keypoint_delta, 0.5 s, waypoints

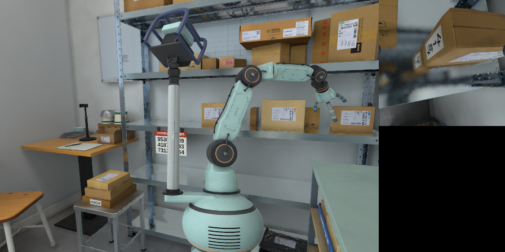R 765 114 1252, 57 74 36, 59 -6 -80, 142, tips 0 -82 146, 71 41 147, -71 41 147. Base. Camera 1169, 0 15 99, 100 2 0

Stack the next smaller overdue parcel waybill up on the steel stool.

R532518511518566409546406515i500500500m500500500 B500500500
